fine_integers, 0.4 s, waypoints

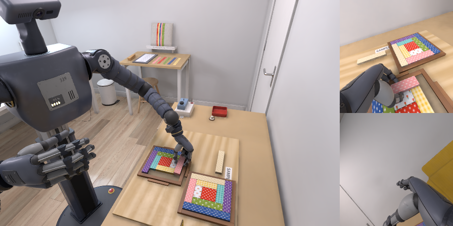R 494 -166 483, 10 99 5, 96 -11 26, 96, tips 15 -12 123, 21 106 124, 4 106 125, -13 107 122, -28 104 102. L 499 264 39, -4 -42 -91, -94 -30 18, 17, tips 15 -24 124, 15 -67 125, 7 -45 63, -10 -43 56, -22 -42 51. Base. Camera 860 -313 751, -50 69 -53, 82 57 -3
49420,-16592,48254,-11253,-13248,-15030,9600,1494,-1203,12306,2112,10565,12424,394,10633,12532,-1255,10668,12163,-2815,10436,10223,49852,26406,3924,22492,-15722,3033,1721,1543,-2362,12404,1520,-6696,12525,670,-4469,6311,-1045,-4254,5591,-2206,-4215,5108,0,0,0

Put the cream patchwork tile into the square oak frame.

49457,-16572,48241,-11257,-13248,-15026,9600,1492,-1200,12307,2112,10562,12425,393,10631,12533,-1256,10666,12164,-2815,10434,10224,50369,26735,5863,22692,-15985,2675,2641,1532,-1798,12401,1518,-7605,12531,670,-4269,7011,-1045,-4154,5991,-2206,-4115,5408,-1,1,-1
